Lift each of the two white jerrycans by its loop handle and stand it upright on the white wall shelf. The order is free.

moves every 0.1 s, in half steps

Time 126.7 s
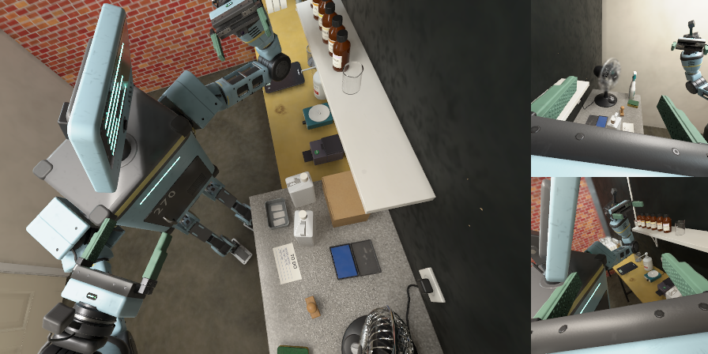C564 R418598272524509597597505475110e369661209 L462598376526507404404515476110e466669437

hold
L500504498500498500500
L503510494502494502500
L509518489503488506500
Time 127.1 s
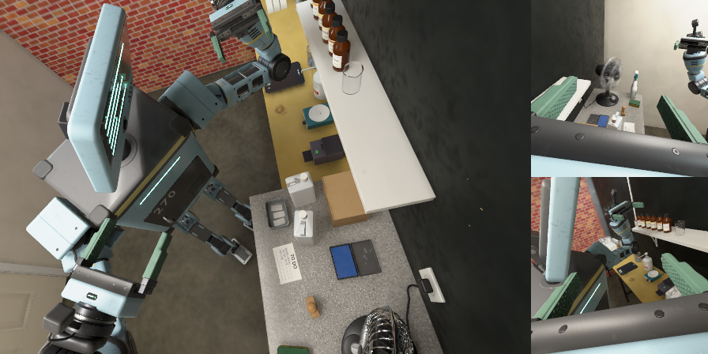C564 R418598272524509597597505475110e369661209 L462600375529508404405514473110e466670437

L518524486503480510491
L528528481504472515500
L541528478506464519490
L553524476508458521500
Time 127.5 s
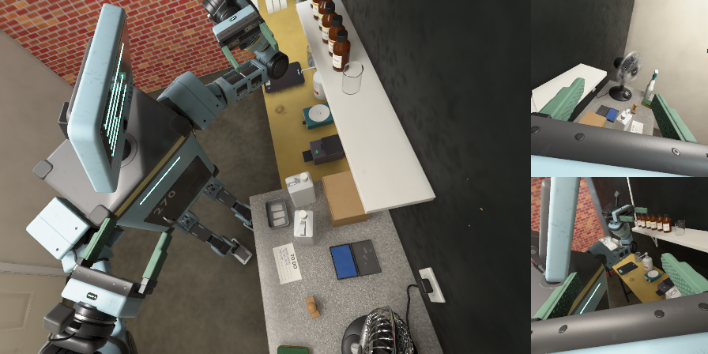C564 R418598272524509597597505475110e369661209 L470605370548516414412504452091e465669440

L562516471508456521491
L563512459508456521500
L559514444508456521492
L550520431508458519500
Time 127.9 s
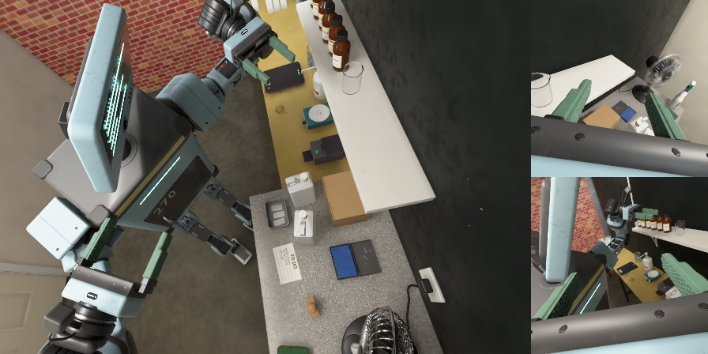C564 R418598272524509597597505475110e369661209 L483609360570530435433495426074e458651449

L541526422506464517500e450334512
L532536415504468515494e460330477
L522548410504470515500e470328442
L512560409504472515494e480340413
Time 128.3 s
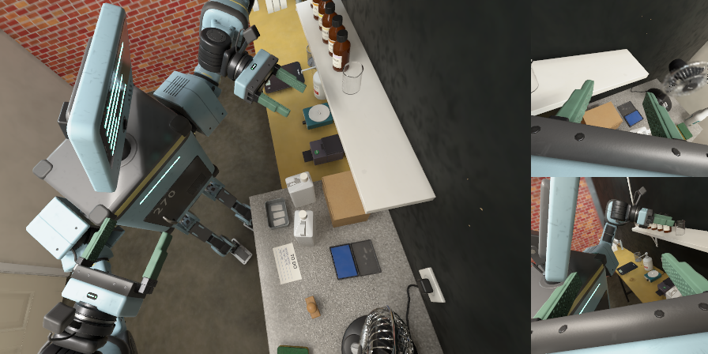C564 R418598272524510597597505475110e369661209 L489617342579541455454492412062e449614445

L502570412504474515500
L493582421505474513494
L488590432505474513500e517420369
L482598446504474515494e547462370
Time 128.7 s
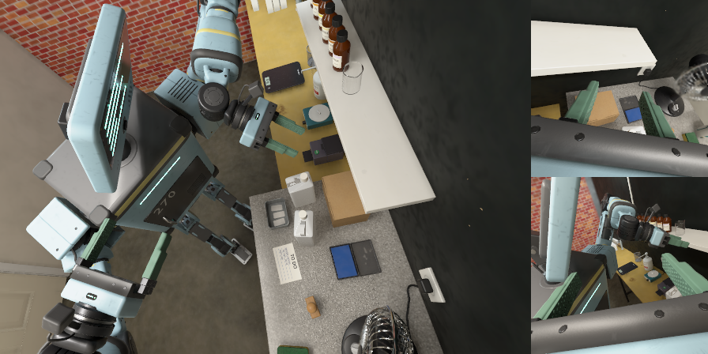C564 R418598272524509597597505475110e369661209 L488633328582549471471492405056e449589419

L478604459504472515500e567498375
L475604473504472515500e570520383
L473600487504472515500e568538401
L472590499502474514500e568560417
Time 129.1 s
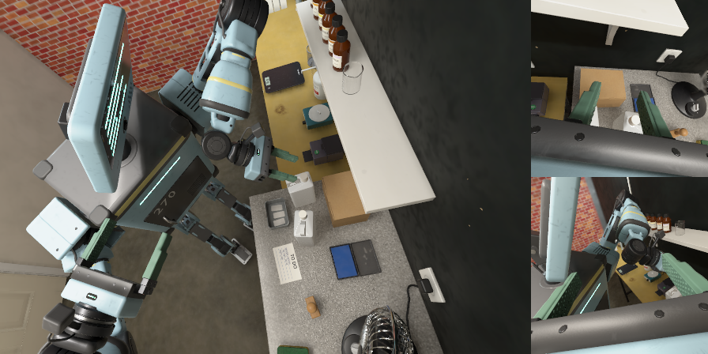C564 R418598272524509597597505475110e369661209 L482657321580559492494493400050e463592394

L468594512504472515500e581592427
L467594524506468515500e584616435
Re500498500 L469588529506470515500e566616449
L470574531504474515500e544598465
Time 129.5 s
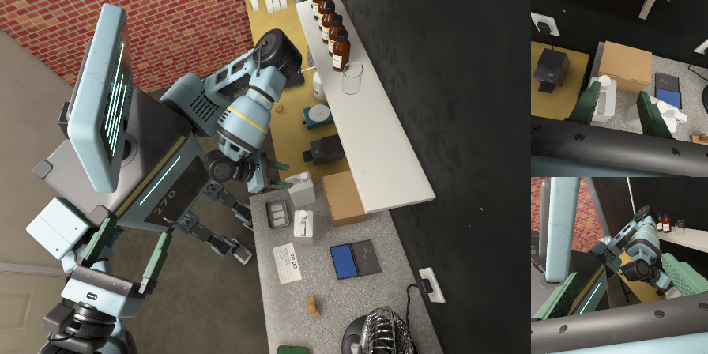C564 R418598272524510597597505475110e369661209 L476676326573568511517498401050e479614380

L475554527503480510500e527568479
L482532520503486506500e515544488
L491518511
L498508504
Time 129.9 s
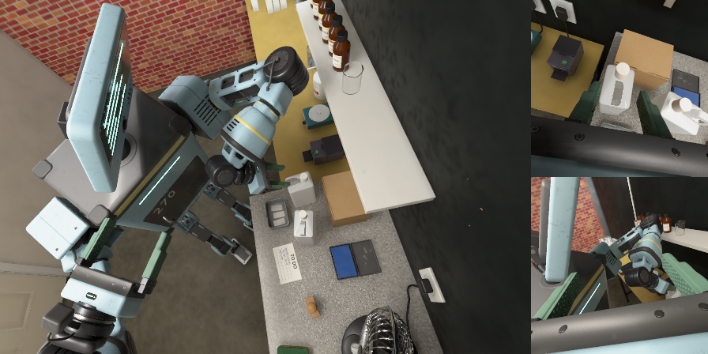C564 R418598272524509597597505475110e369661209 L472682330569570518525500403050e483625377

hold
hold
L504508500
L510518499500500500495e500496502
L518534502e498492502
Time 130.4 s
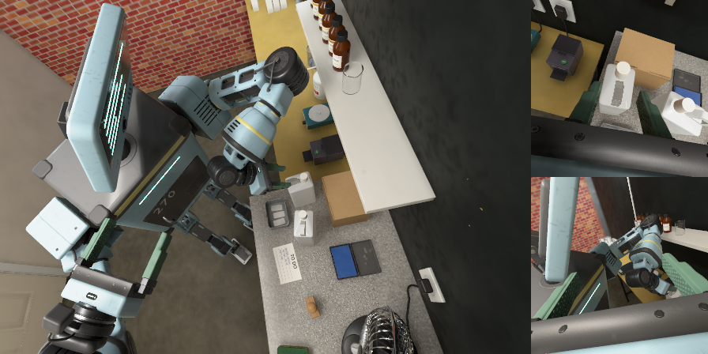C564 R418598272524509597597505475110e369661209 L473684330569570518525500403045e483625377

L524546501500502500494e502500504
L524546503e502506502
L520538504500502500497e502500504
L512526503
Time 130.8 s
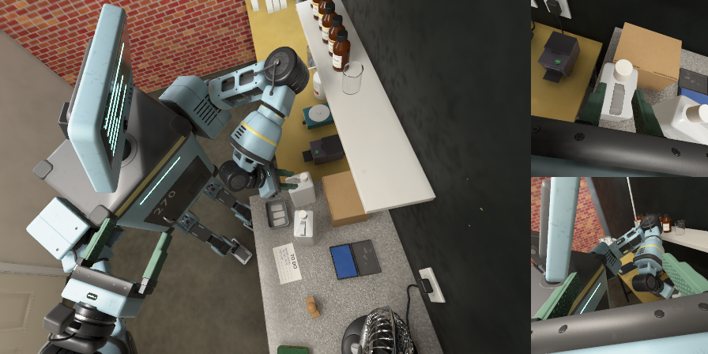C564 R418598272524509597597505475110e369661209 L478693330569570517524500403036e483625378

L506514501
hold
hold
L500500500500500502464
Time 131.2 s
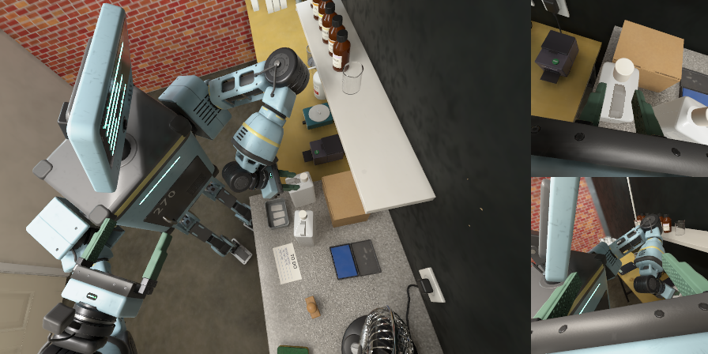C564 R418598272524509597597505475110e369661209 L479695330569570517524500403036e483625377

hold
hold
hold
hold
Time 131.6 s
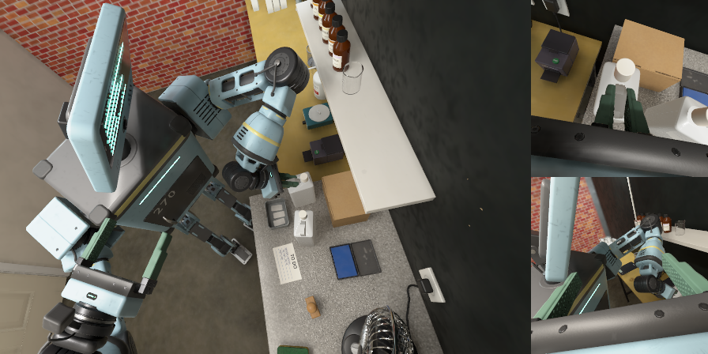C564 R418598272524509597597505475110e369661209 L479695330568571517524500403013e483625378

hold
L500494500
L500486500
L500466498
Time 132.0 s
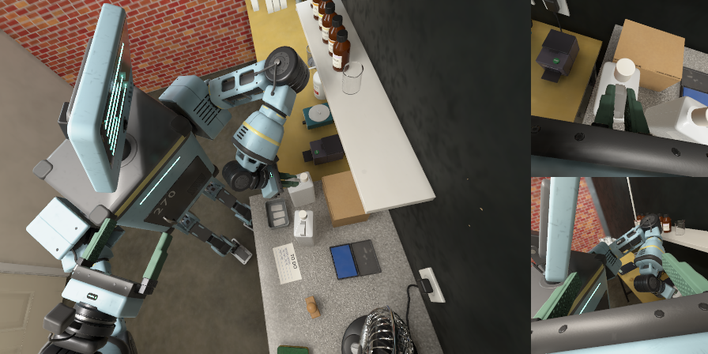C564 R418598272524509597597505475110e369661209 L479695330568572517524501403013e483625379

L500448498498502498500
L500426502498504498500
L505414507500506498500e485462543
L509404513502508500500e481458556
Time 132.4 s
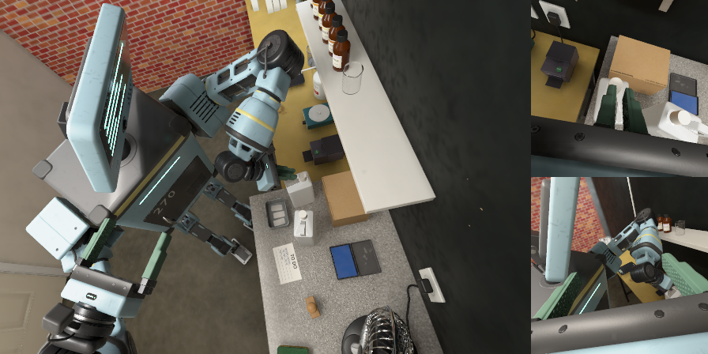C564 R418598272524509597597505475110e369661209 L479682331569571515521499402011e480617385

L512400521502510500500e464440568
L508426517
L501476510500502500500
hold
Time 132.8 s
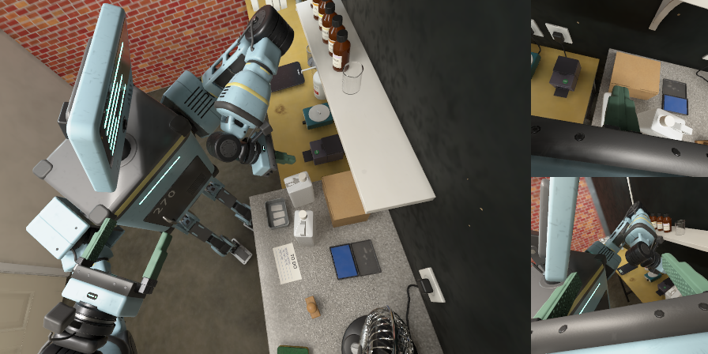C564 R418598272524509597597505475110e369661209 L481665334570571511516500401000e476609395

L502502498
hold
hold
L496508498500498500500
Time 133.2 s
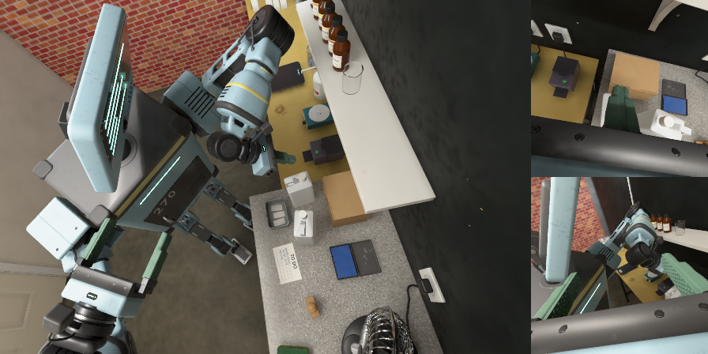C564 R418598272524509597597505475110e369661209 L481665334570570511516500401000e475609395

L493518491500496502529
L485536486500494504500
L478550483500492504540
L472558483499490506537
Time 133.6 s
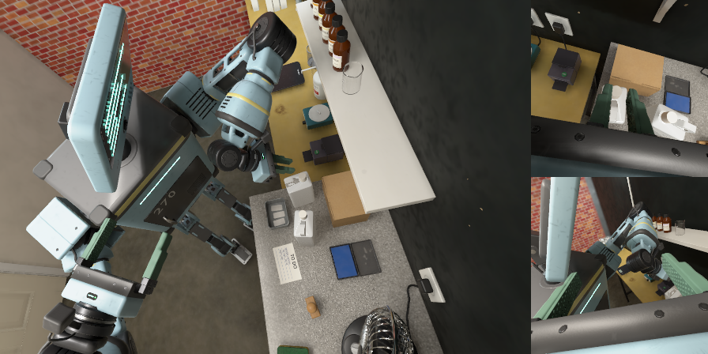C564 R418598272524509597597505475110e369661209 L478672332568572514521500402028e477609388

L472558485497490506500e516530445
L477544489498492504500e521546460
L485530494500494502500e521546474
L494514499e515532492
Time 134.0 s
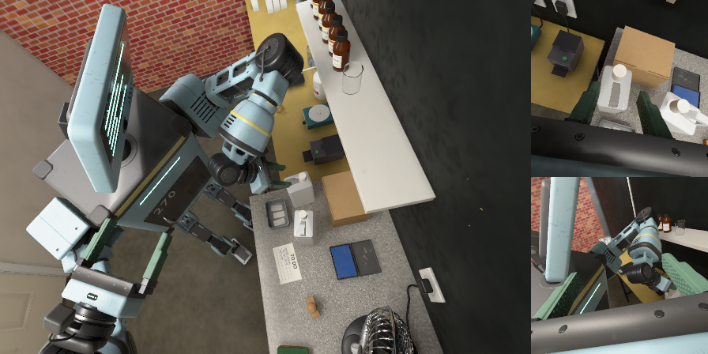C564 R418598272524509597597505475110e369661209 L473682329565574518527500404050e481617379

Le506512501
hold
hold
L502508500
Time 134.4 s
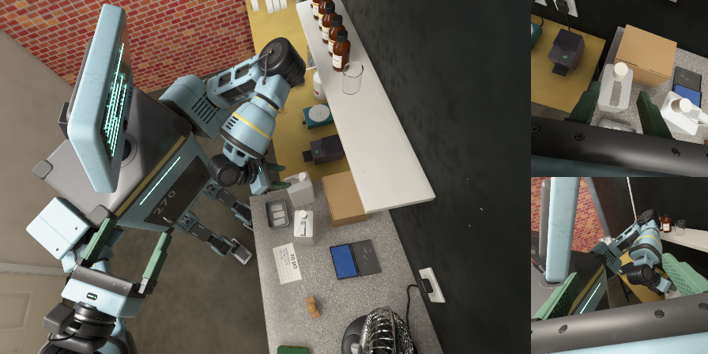C564 R418598272524509597597505475110e369661209 L473682329565574518527500404050e481619379

L506520501500500502495
L512536503
L518546504500500500493e504510498
L517546506e502508496
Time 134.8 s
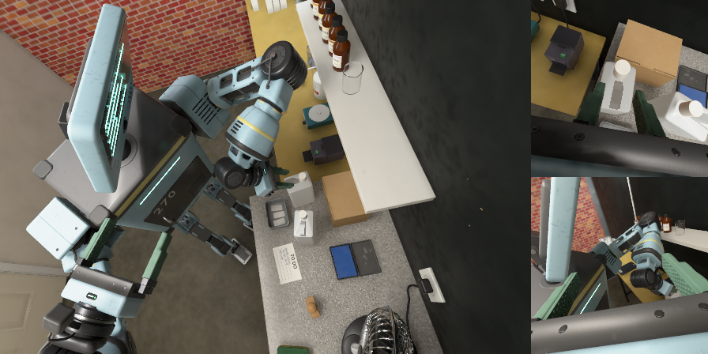C564 R418598272524509597597505475110e369661209 L475689330564574518527500404038e482622378

L514536504e504512498
L508524503
L506514503
hold
